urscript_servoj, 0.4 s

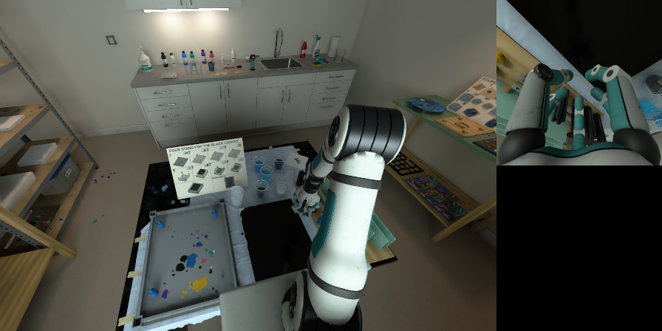R joints 27 30 120 1 29 -22, 459 -204 133, 1 0 -100, 99 -11 1, 42, tips 0 -29 146, 28 -9 147, 17 23 147, -17 23 147, -27 -9 147. Torso joints 724. Base. Camera 22 167 915, 70 -16 -70, -23 -97 0
servoj([0.4758, 0.5275, 2.0938, 0.0109, 0.5146, -0.3780])
rq_move(187)
set_thumb([0.000, -0.029, 0.146])
set_index([0.028, -0.009, 0.147])
set_middle([0.017, 0.023, 0.147])
set_ring([-0.017, 0.023, 0.147])
set_little([-0.027, -0.009, 0.147])
set_torso([0.724])
set_base([0.000, 0.000, 0.0000])

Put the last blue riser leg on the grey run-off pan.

servoj([0.6694, 0.5768, 2.0078, 0.0018, 0.5500, -0.5380])
set_middle([0.017, 0.024, 0.147])
set_ring([-0.017, 0.024, 0.147])
